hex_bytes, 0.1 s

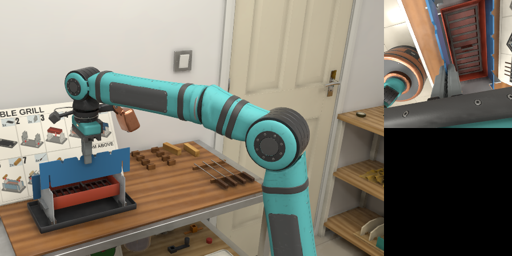R -275 536 1154, 0 100 0, -54 0 84, 3. Camera 742, 2 35 94, 100 -6 0

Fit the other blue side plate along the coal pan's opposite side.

80280583F800800800FFF
